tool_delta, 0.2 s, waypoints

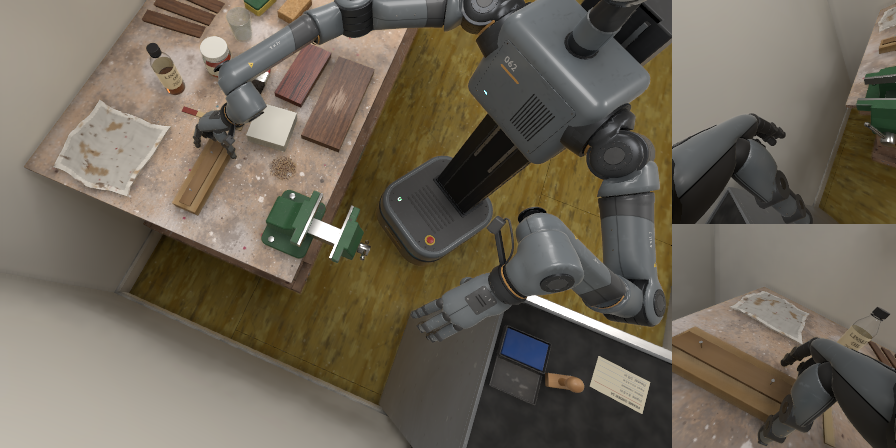R -296 929 486, -9 97 -22, -92 0 39, 60, tips 17 -5 124, 28 98 126, 6 44 75, -13 40 67. L 239 710 49, 0 100 0, 84 0 55, 96, tips 17 13 122, 29 -106 123, 6 -107 125, -18 -107 121. Camera 1853, 4 96 28, 100 -4 0

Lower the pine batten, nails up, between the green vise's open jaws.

R494500523500500500499t500500500i500500500m500500500r500500500 L500500500
